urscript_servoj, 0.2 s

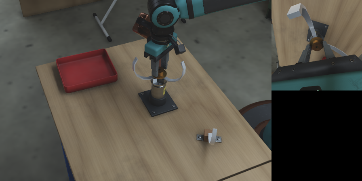R joints 10 -5 108 0 77 44, 592 -91 155, 0 0 -100, 81 58 0, 39. Camera 906 810 988, -18 -69 -70, -97 25 0
servoj([0.1706, -0.0914, 1.8833, 0.0025, 1.3438, 0.7749])
rq_move(164)

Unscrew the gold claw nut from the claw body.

servoj([0.1700, -0.0919, 1.8841, 0.0014, 1.3440, 1.0898])
